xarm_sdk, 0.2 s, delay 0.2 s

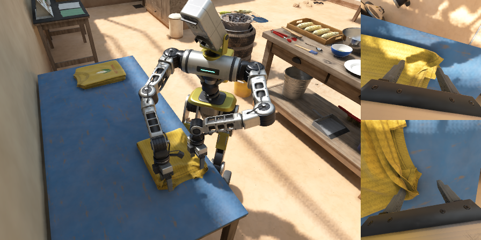R 614 -24 849, 18 19 -96, 65 71 27, 80. L 441 64 849, 6 6 -100, 67 74 8, 80. Base. Camera 1213 278 1795, -71 -28 -65, -36 93 0
right.set_servo_cartesian([613.8, -24.2, 848.7, 164.6, 0.1, 137.5])
right.set_gripper_position(620)
left.set_servo_cartesian([440.6, 64.1, 849.3, 175.1, -0.1, 137.6])
left.set_gripper_position(616)
base.move(0.0, 0.0, 0.0)

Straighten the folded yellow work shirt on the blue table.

right.set_servo_cartesian([626.0, -10.9, 848.2, 161.5, -0.3, 137.5])
left.set_servo_cartesian([440.5, 64.0, 849.3, 175.1, -0.1, 137.6])
